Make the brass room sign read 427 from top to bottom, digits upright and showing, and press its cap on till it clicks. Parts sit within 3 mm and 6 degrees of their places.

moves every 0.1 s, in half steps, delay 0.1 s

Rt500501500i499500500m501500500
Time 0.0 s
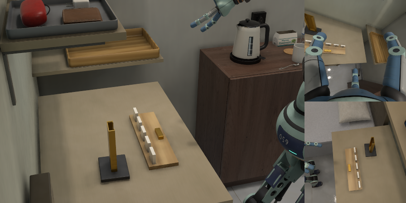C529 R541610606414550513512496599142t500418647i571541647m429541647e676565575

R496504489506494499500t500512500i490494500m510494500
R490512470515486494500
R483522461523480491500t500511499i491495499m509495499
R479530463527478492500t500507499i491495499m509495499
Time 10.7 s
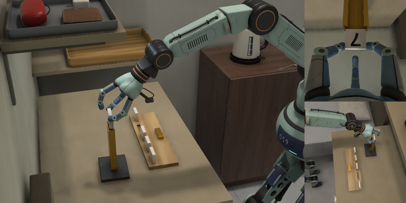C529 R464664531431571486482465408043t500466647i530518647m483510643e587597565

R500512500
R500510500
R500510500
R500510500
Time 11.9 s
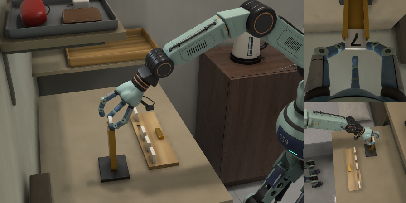C529 R464671531431571486482465408044t500466647i530518647m483510643e585599565

hold
hold
Ri489489496m501500500
Rt500505499i495494498
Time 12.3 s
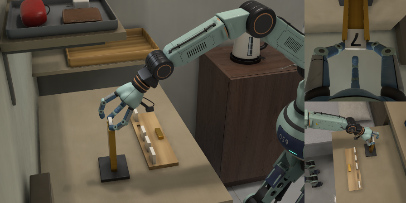C529 R464672531431571486482465408044t500466647i530518647m483510643e585600565

Rt500499500i501500500m499500500
Rt500497500i503501500m497501500
Rt500496500i504501500m495502501
Rt500492500i507503500m487508502
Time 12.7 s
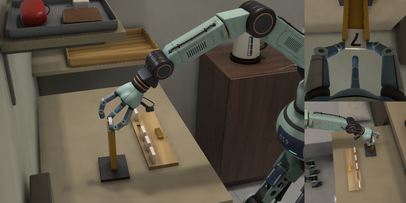C529 R464672531431571486482465408048t500464647i532520647m482510643e585600565

Rt500494500m486509503
Rt500497500i502501500m487508503
hold
Ri499499500m495502501
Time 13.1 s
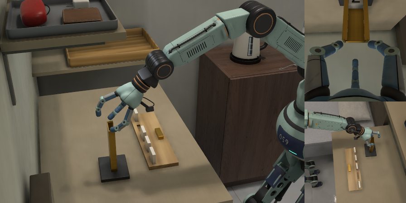C529 R464672531431571486482465408066t500458647i537522647m468519646e585600565

hold
R502486500
R502466500m499501500
R523464505498498500500
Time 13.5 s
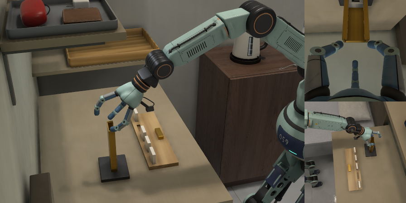C529 R465670531431571486482465408068t500458647i537521647m464520647e586598565

R555476514496496499500
R580496520496494497500
R590518523497494495500
R592534523496496497500
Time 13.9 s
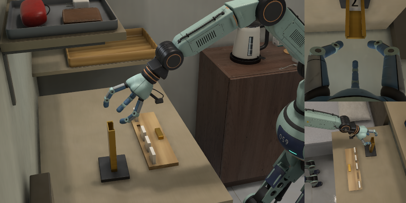C529 R478667534432571482485463408068t500458647i537521647m464521647e597586569

R592542523498498500500
R594548522500498500500
R592554521502498500500
R580564518
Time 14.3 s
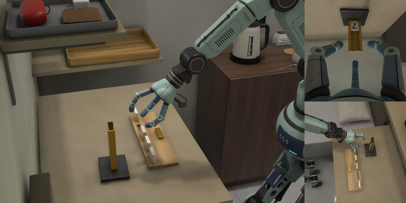C529 R498676540432571480487462408068t500458647i537521647m464521647e606578572

R563578513502500498500
R531584507505500497500
R502584500507500497500
R484568496
